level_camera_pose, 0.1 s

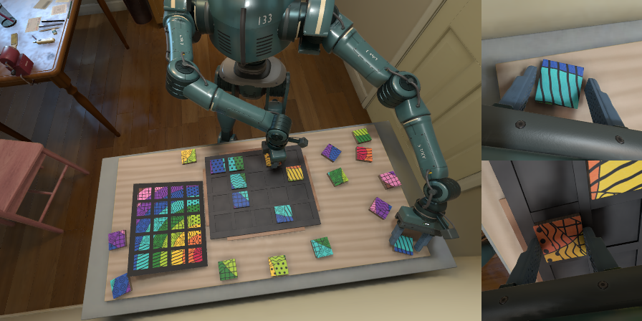R 86 780 359, -1 100 0, 13 0 -99, 54. L 481 784 59, -15 79 -59, -97 1 26, 63. Base. Camera 820, -4 91 41, 100 4 0
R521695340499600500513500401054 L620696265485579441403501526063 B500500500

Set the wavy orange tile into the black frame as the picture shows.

R521695340499600500512500401048 L620697265
